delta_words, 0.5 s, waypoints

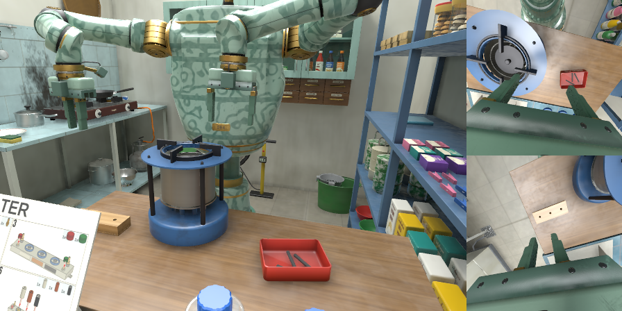R -410 163 763, 0 100 1, 92 1 -39, 28. L -4 136 740, -3 100 -4, 96 2 -29, 94. Base. Camera 463, 1 30 95, 100 -2 0

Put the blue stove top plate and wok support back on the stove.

R up 1 tipaway 0 L right 52 up 32 away 5 tipaway 0 B500500500
